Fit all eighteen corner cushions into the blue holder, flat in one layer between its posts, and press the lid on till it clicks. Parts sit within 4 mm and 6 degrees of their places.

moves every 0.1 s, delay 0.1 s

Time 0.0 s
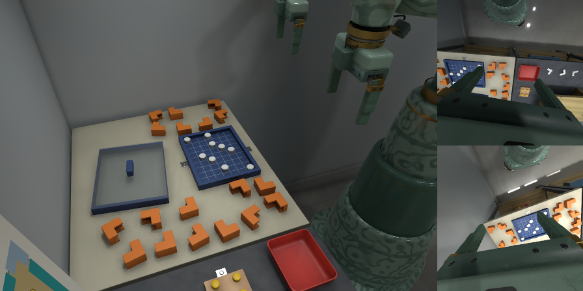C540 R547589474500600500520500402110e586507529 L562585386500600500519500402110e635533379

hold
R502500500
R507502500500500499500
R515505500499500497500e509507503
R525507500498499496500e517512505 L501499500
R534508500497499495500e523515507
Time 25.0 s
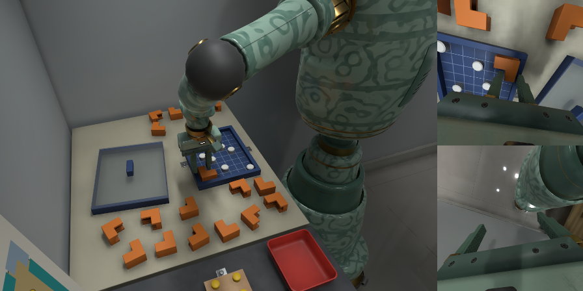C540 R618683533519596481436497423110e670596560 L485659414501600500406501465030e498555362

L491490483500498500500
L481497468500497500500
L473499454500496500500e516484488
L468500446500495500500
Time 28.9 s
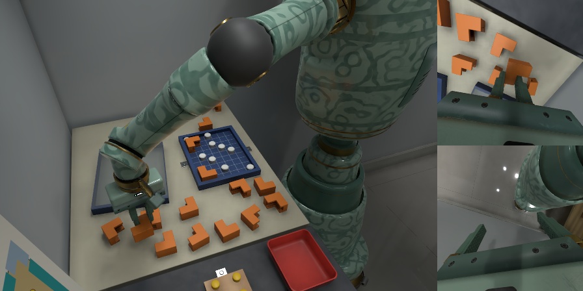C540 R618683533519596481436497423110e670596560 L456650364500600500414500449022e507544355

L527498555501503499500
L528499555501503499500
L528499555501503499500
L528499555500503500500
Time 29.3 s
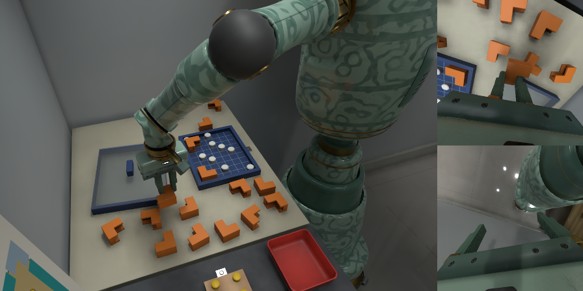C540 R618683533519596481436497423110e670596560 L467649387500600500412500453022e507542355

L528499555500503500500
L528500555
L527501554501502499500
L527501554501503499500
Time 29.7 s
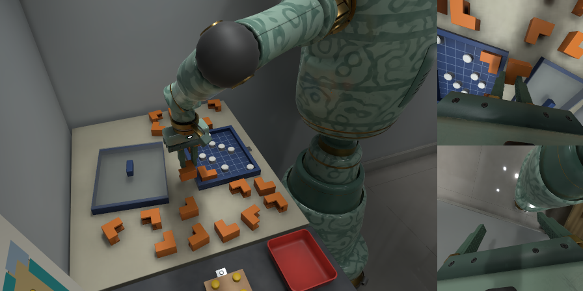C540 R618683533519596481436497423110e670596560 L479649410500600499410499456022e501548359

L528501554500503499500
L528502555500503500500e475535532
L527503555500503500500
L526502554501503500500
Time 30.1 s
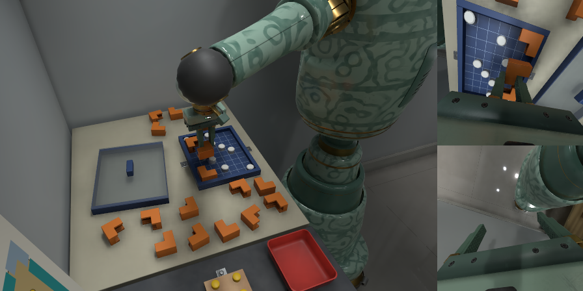C540 R618683533519596481436497423110e670596560 L488650430500600500408500460022e492562369

L525503547501502499500
L520503539500502499500
L514503526
L508502515
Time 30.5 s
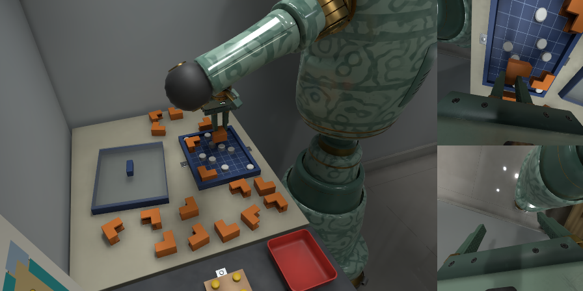C540 R618683533519596481436497423110e670596560 L499651451500600500407500463022e484575385

L503501506
L501500501501500500500
hold
hold
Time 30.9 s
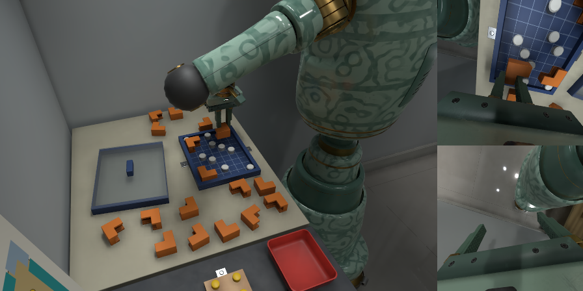C540 R618683533519596481436497423110e670596560 L501652457501600500407501464022e483578390

L500500500
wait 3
L500501500499500501500
L500503501
L500509501
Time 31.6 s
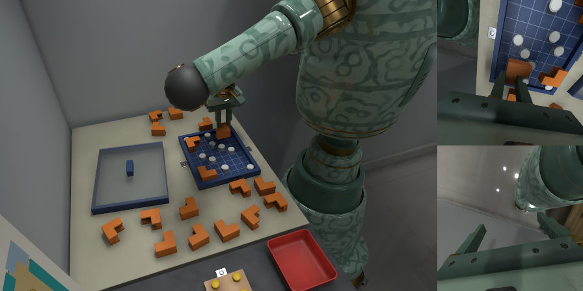C540 R618683533519596481436497423110e670596560 L501652457500600500407500464022e483578390

L501515500
L501518500
L500515500
L500509500
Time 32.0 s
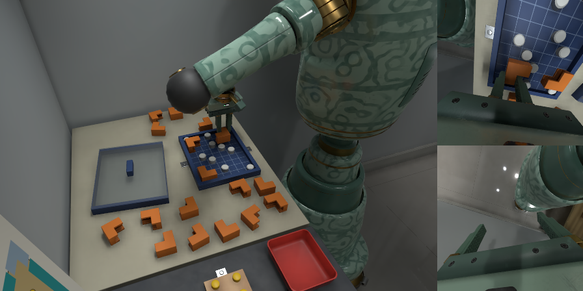C540 R618683533519596481436497423110e670596560 L501657458500600499407500464022e484581391

L500503500500500500509
hold
hold
hold
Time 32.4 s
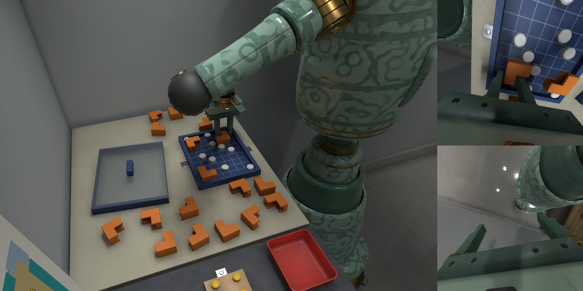C540 R618683533519596481436497423110e670596560 L501660458500600499407500464031e484582391

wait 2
L500485500
L499472501500500500507
L496476507
L490490516
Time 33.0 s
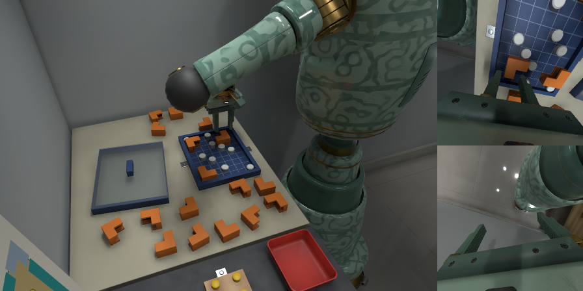C540 R618683533519596481436497423110e670596560 L501653458500600500407500464038e483580391

L480500532
L472505544
L471509546501500500500
L475511540
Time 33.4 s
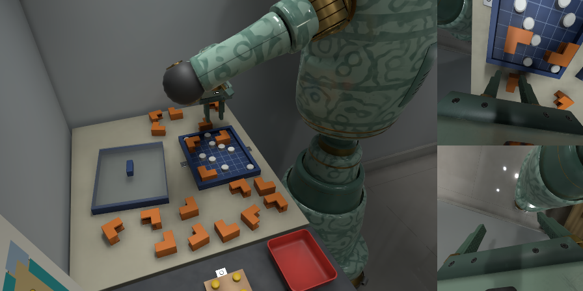C540 R618683533519596481436497423110e670596560 L492654472500600499407500464038e480581401

L483510527501500500500
L490508515
L496505506
L499502502
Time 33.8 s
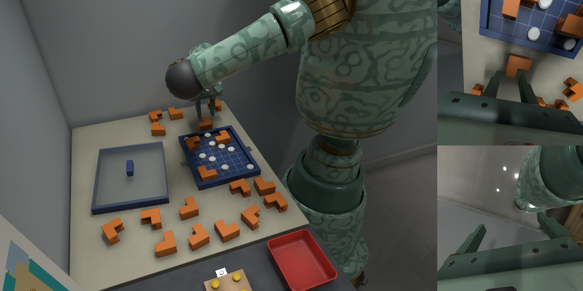C540 R618683533519596481436497423110e670596560 L485657482501600500407500464038e480585412

hold
hold
hold
L501499496
L502500493
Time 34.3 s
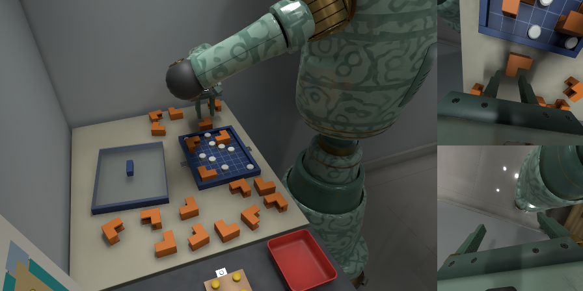C540 R618683533519596481436497423110e670596560 L485658483500600500407500464038e480585412

L502503494
L501506498
L501509500
L501511500
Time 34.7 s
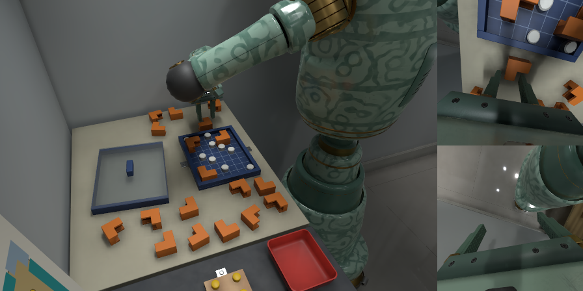C540 R618683533519596481436497423110e670596560 L486659481500600500407500464038e480585410

L500507499
L500502500
hold
L500500500500500500482
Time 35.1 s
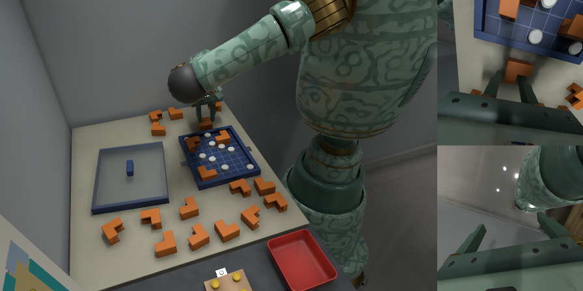C540 R618683533519596481436497423110e670596560 L486662481500600500407500464038e481587411

hold
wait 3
L501499500500500500497
hold
hold
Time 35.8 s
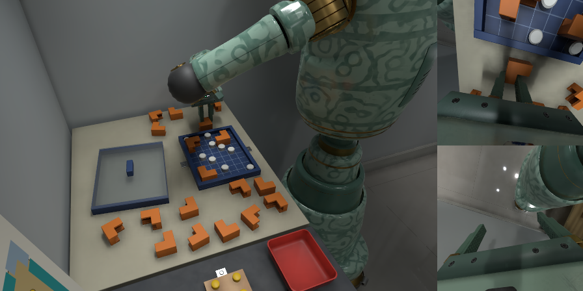C540 R618683533519596481436497423110e670596560 L486662481500600500407500464022e481587411

L500500500
L500497500
L500479500
L501463496
L509466476
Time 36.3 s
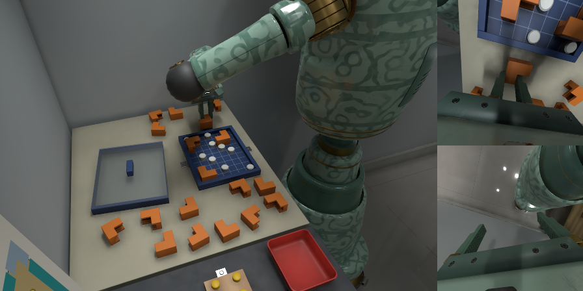C540 R618683533519596481436497423110e670596560 L486659481500600500407500464022e480585410

L517481456500501500500
L518497452
L515506462
L509506479
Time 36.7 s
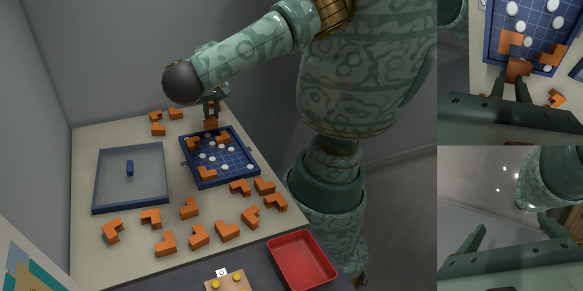C540 R618683533519596481436497423110e670596560 L491650467500600501406500465022e481579397

L504502492
hold
hold
hold
hold
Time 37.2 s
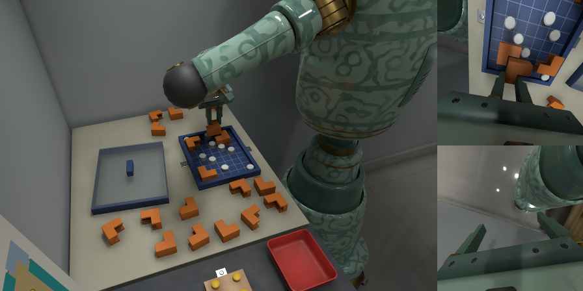C540 R618683533519596481436497423110e670596560 L494652462500600500406500465022e482578392

hold
L500501500
L500503500499501500500
L500510500
L500516500
L500518500
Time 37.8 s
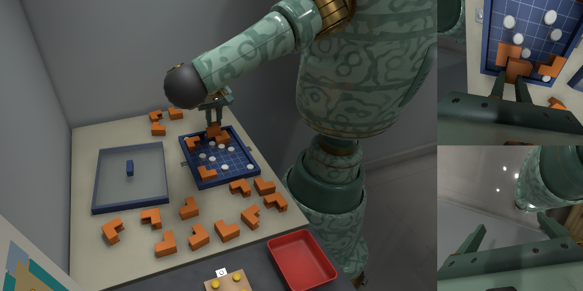C540 R618683533519596481436497423110e670596560 L493655462500600499406500466022e482579393

L500515500
L501509500
L501503500501500500509
L501500499
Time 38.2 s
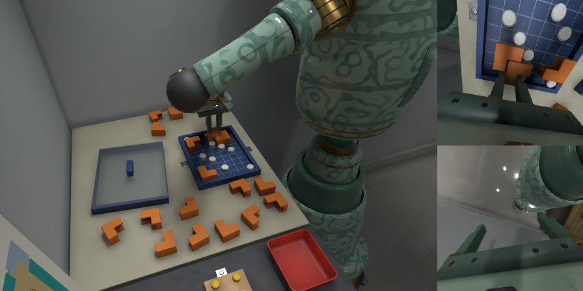C540 R618683533519596481436497423110e670596560 L494660462500600499406500466024e483582394

L500500499
hold
hold
hold
L500485500e495490500
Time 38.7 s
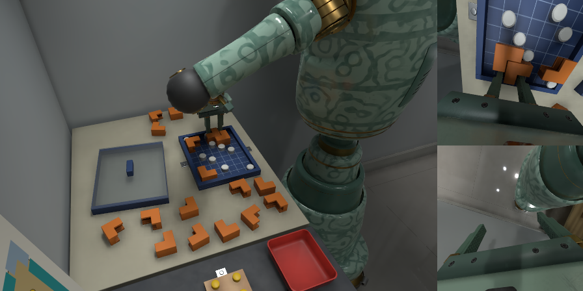C540 R618683533519596481436497423110e670596560 L494660462500600500406500466031e483582393

L500472501500500501506e493484500
L500476507e494490505
L502489515499501500500e496502514
L502497529499503499500e494509528
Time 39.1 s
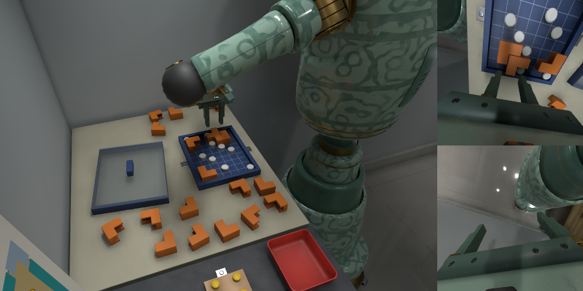C540 R618683533519596481436497423110e670596560 L494652463499600500406500466037e481578394

L502500540500505499500
L503502548500506500500
L504504550500506500500
L504506551501506500500
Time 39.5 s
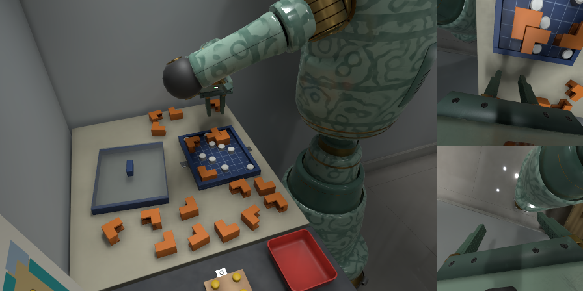C540 R618683533519596481436497423110e670596560 L495653481500600499404500473037e479582409

L503507550501505500500
L503508545501505500500
L502508537501504500500
L502507525501503501500
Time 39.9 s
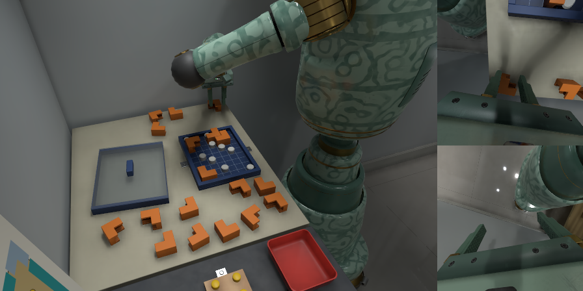C540 R618683533519596481436497423110e670596560 L496656500501600499402501480037e481587429

L501505514
L500503505
hold
L500500500
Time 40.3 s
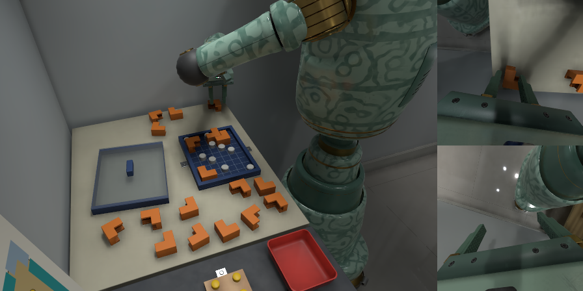C540 R618683533519596481436497423110e670596560 L496658506500600499402500482037e483589436

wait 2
L500502499
L500505499500501500500
L500509499
L500510500
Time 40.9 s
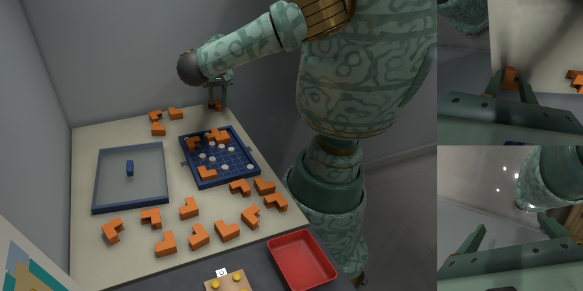C540 R618683533519596481436497423110e670596560 L496658506500600500402500482037e483589435

L500507499
hold
hold
L500500500500500500483
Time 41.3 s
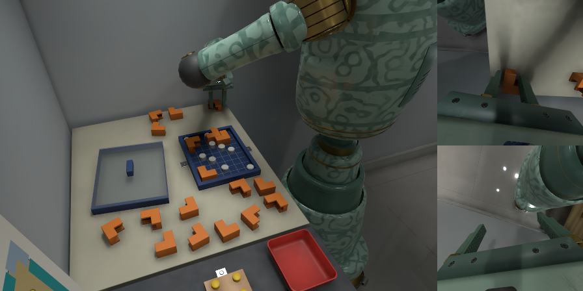C540 R618683533519596481436497423110e670596560 L496662505500600500401500483037e484591435

hold
hold
hold
hold
L501499500500500500497
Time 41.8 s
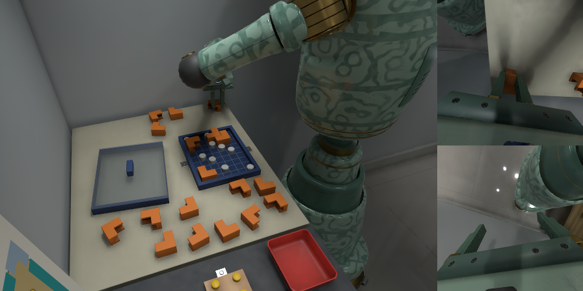C540 R618683533519596481436497423110e670596560 L496662505500600500401500483022e484591436

hold
hold
hold
L500479500
L499462499
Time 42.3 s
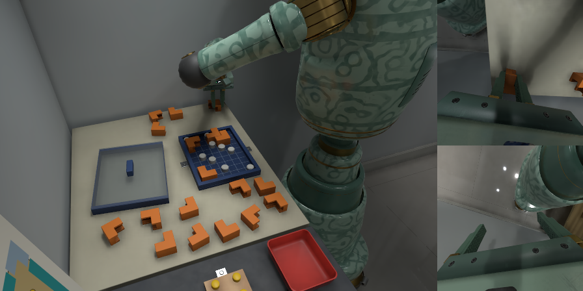C540 R618683533519596481436497423110e670596560 L496662505500600500401500483022e484591436

L498467492500499500500
L498485481
L496494464500497500500
L494495451500496500500
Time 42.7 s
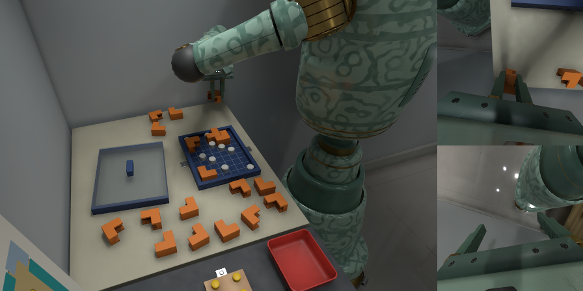C540 R618683533519596481436497423110e670596560 L496650502500600500402500482022e480585432

L493496442500496500500
L493497439499495500500
L493499438499495500500
L493500438499495499500
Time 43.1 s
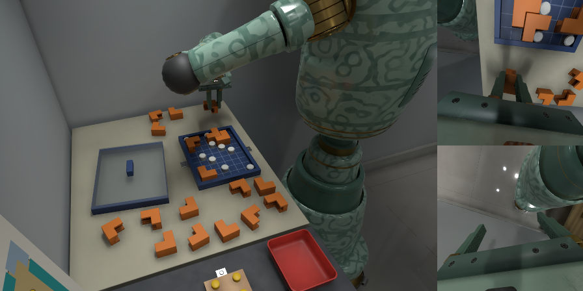C540 R618683533519596481436497423110e670596560 L493649480500600501403500476022e478581409

L493502438499495499500
L493503439499495500500
L494504446500496500500
L495504456500497500500
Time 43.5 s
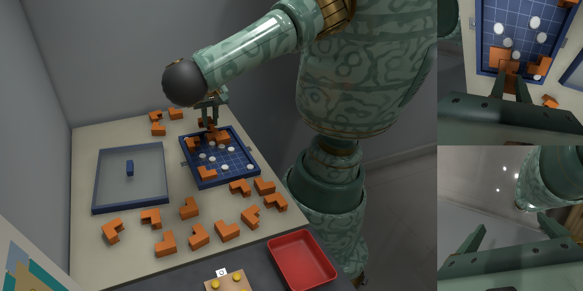C540 R618683533519596481436497423110e670596560 L490650454500600500405500469022e483573385

L496503470499498500500
L498503483499498500500
L499502493
hold
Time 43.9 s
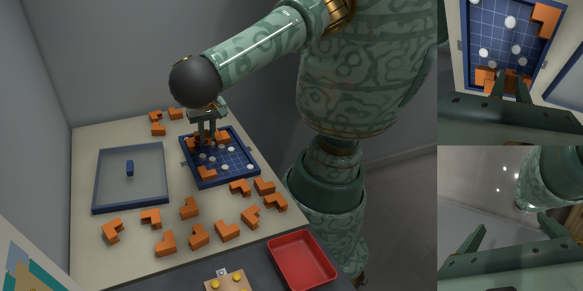C540 R618683533519596481436497423110e670596560 L489651441500600500406500466022e489567374

hold
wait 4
L500499500
L500498501
L498493507498499499500
